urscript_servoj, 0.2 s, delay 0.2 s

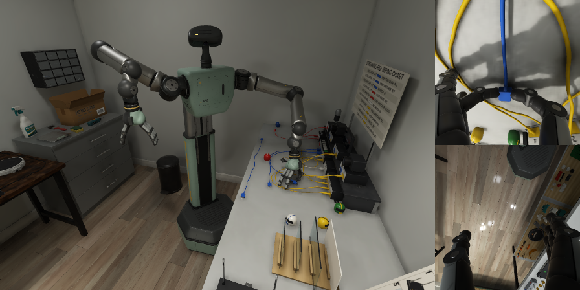R joints 32 129 -27 136 -72 30 56, 268 -468 347, 0 0 -100, 42 91 0, 126, tips 0 -75 145, 23 74 147, 0 74 147, -23 74 147. L joints 72 50 -102 92 -48 -17 32, 570 272 10, 27 -10 -96, 8 99 -8, 15, tips 0 14 129, 23 -87 141, 0 -19 129, -23 -81 144. Torso joints 799. Base. Camera 1191 -570 764, -77 43 -46, 49 87 -2
servoj([0.5527, 2.2590, -0.4675, 2.3773, -1.2550, 0.5251, 0.9809]) # right
rq_move(0) # right
set_thumb([0.000, -0.075, 0.145]) # right
set_index([0.023, 0.074, 0.147]) # right
set_middle([0.000, 0.074, 0.147]) # right
set_ring([-0.023, 0.074, 0.147]) # right
servoj([1.2619, 0.8678, -1.7876, 1.5974, -0.8348, -0.2990, 0.5627]) # left
rq_move(224) # left
set_thumb([0.000, 0.014, 0.129]) # left
set_index([0.023, -0.087, 0.141]) # left
set_middle([0.000, -0.019, 0.129]) # left
set_ring([-0.023, -0.081, 0.144]) # left
set_torso([0.799])
set_base([0.000, 0.000, 0.0000])

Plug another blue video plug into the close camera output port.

servoj([0.5572, 2.2620, -0.4697, 2.3783, -1.2552, 0.5274, 0.9788]) # right
servoj([1.2568, 0.8418, -1.8014, 1.6036, -0.8496, -0.3601, 0.5889]) # left
rq_move(183) # left
set_thumb([0.000, 0.028, 0.130]) # left
set_index([0.023, -0.106, 0.125]) # left
set_middle([0.000, -0.025, 0.131]) # left
set_ring([-0.023, -0.102, 0.129]) # left
set_base([0.000, 0.000, -0.0005])
